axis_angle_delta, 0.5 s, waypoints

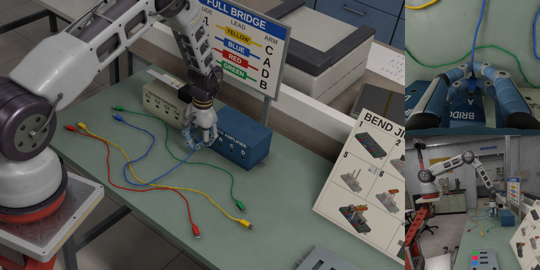R 697 -139 54, -3 1 -100, 16 99 0, 0, tips 19 -3 146, 18 6 147, -18 12 146, -18 -12 145. Base. Camera -463 -612 1141, 71 28 -64, 42 -91 6

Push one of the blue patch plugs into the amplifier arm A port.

position: 1.3 -0.4 0.0; rotation: 0.05 0.91 -0.41 1.2; thumb: 0.0 2.9 -2.1; index: 0.0 -4.1 -3.2; middle: 0.0 -4.1 -2.9; ring: 0.0 3.9 -2.6
base: 0.0 0.0 0.0
